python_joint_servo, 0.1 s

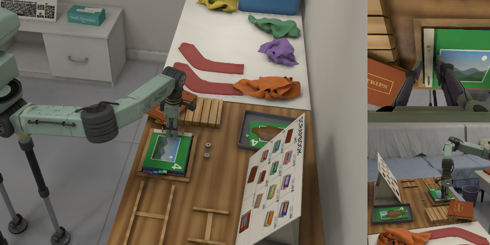R joints 6 105 -100 90 -74 80 69, 663 341 54, -1 0 -100, 21 -98 0, 32. Torso joints 604. Base. Camera 1116 -771 1191, -25 69 -68, 93 36 1
arm.servo_j([0.112, 1.841, -1.749, 1.574, -1.286, 1.404, 1.196])
arm.gripper.move(0.032)
torso.move(0.604)
base.move(0.000, 0.000, 0.000)

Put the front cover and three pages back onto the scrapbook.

arm.servo_j([0.115, 1.864, -1.727, 1.568, -1.263, 1.428, 1.190])
